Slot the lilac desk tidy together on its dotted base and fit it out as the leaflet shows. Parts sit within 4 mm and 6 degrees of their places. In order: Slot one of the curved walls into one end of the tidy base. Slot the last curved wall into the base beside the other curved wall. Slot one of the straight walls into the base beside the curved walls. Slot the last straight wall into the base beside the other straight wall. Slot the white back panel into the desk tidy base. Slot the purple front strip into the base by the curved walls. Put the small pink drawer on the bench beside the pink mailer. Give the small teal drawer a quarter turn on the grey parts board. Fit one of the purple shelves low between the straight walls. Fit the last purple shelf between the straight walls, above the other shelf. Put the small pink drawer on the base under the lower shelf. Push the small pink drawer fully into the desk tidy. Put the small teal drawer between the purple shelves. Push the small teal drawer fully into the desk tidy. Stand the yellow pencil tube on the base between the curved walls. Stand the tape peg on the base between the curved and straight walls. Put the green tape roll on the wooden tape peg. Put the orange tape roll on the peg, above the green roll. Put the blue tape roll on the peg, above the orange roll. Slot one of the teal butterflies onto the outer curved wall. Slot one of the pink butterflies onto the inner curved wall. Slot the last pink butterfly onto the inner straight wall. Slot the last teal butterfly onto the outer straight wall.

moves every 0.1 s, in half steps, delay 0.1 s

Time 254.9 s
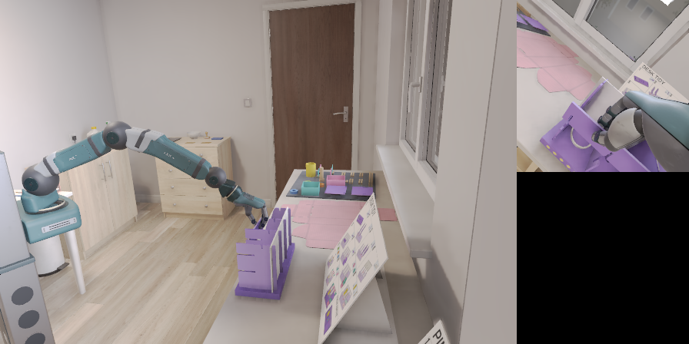C516 R493634550514599507598488486000t515538624i521553625m504551625e378546550

R498500499
hold
R500500500
R500506500500500497500
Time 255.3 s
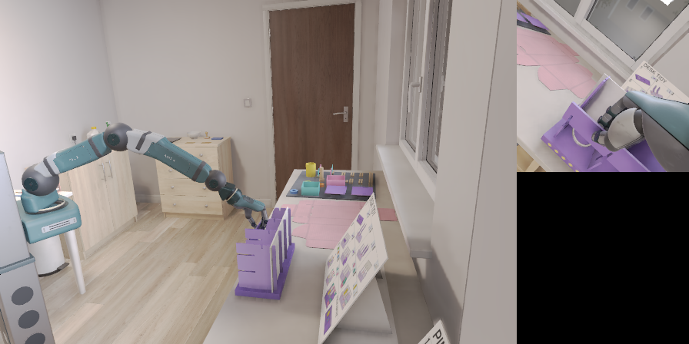C516 R493636550514599507598487485000t515538624i521553625m504551625e379547550

R499512502
R499516502
R500518500
R501520498502502501500
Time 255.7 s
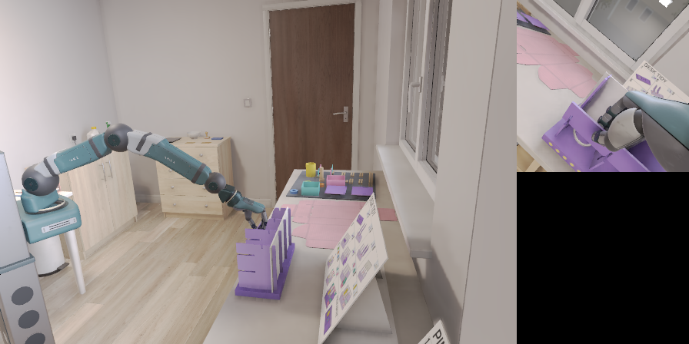C516 R493638550515599507598486486000t515538624i521553625m504551625e379548550

R501522498504504501500
R500514500
hold
hold
